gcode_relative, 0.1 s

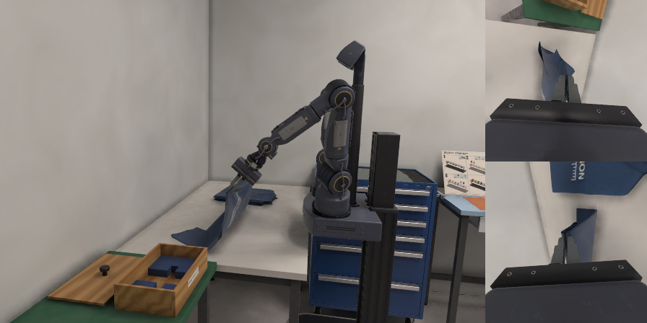R 453 -320 274, 63 0 -78, -78 0 -63, 5. L 454 313 274, 63 -1 -78, 78 0 63, 4. Base. Camera 164 1645 614, 18 -97 -17, -98 -19 2

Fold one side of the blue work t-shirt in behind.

T1 G91 G1 X-0.6 Y-0.1 Z-0.4 A0.0 B0.4 C0.0 S2.2
T2 G91 G1 X-1.1 Y0.6 Z-0.3 A0.0 B0.3 C0.0 S0.0
